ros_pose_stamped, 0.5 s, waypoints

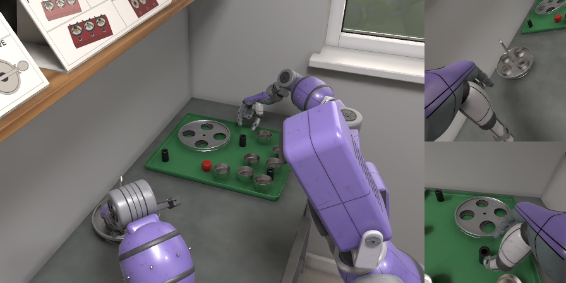R 270 -754 84, 27 33 -90, 77 -64 0, 24, tips 15 20 124, 15 73 125, 6 43 74, -10 40 66. L 580 -74 226, 1 0 -100, -50 86 -1, 66, tips 15 9 124, 15 -101 125, 6 -44 74, -10 -40 66. Base. Camera 406 614 952, -1 -82 -57, -100 1 0
right_pose: {position: {x: 0.2695, y: -0.7536, z: 0.0843}, orientation: {x: -0.884, y: -0.413, z: -0.199, w: 0.092}}
right_gripper: {position: 0.0236}
right_thumb: {thumb_x: 0.0150, thumb_y: 0.0198, thumb_z: 0.1245}
right_index: {index_x: 0.0153, index_y: 0.0733, index_z: 0.1255}
right_middle: {middle_x: 0.0059, middle_y: 0.0434, middle_z: 0.0740}
right_ring: {ring_x: -0.0098, ring_y: 0.0402, ring_z: 0.0664}
left_pose: {position: {x: 0.5802, y: -0.0738, z: 0.2259}, orientation: {x: -0.261, y: 0.965, z: -0.002, w: 0.002}}
left_gripper: {position: 0.0660}
left_thumb: {thumb_x: 0.0151, thumb_y: 0.0088, thumb_z: 0.1241}
left_index: {index_x: 0.0154, index_y: -0.1008, index_z: 0.1253}
left_middle: {middle_x: 0.0060, middle_y: -0.0436, middle_z: 0.0741}
left_ring: {ring_x: -0.0102, ring_y: -0.0403, ring_z: 0.0662}
base: {forward: 0.0000, left: 0.0000, turn_left: 0.000}

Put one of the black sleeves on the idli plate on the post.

right_pose: {position: {x: 0.2809, y: -0.7436, z: 0.0543}, orientation: {x: -0.884, y: -0.414, z: -0.198, w: 0.092}}
right_gripper: {position: 0.0210}
right_thumb: {thumb_x: 0.0150, thumb_y: 0.0228, thumb_z: 0.1245}
right_index: {index_x: 0.0154, index_y: 0.0703, index_z: 0.1255}
right_middle: {middle_x: 0.0058, middle_y: 0.0435, middle_z: 0.0740}
right_ring: {ring_x: -0.0098, ring_y: 0.0402, ring_z: 0.0665}
left_pose: {position: {x: 0.5801, y: -0.0739, z: 0.2260}, orientation: {x: -0.261, y: 0.965, z: -0.002, w: 0.002}}
left_thumb: {thumb_x: 0.0149, thumb_y: 0.0081, thumb_z: 0.1239}
left_index: {index_x: 0.0154, index_y: -0.1024, index_z: 0.1255}
left_middle: {middle_x: 0.0060, middle_y: -0.0436, middle_z: 0.0737}
left_ring: {ring_x: -0.0102, ring_y: -0.0403, ring_z: 0.0663}
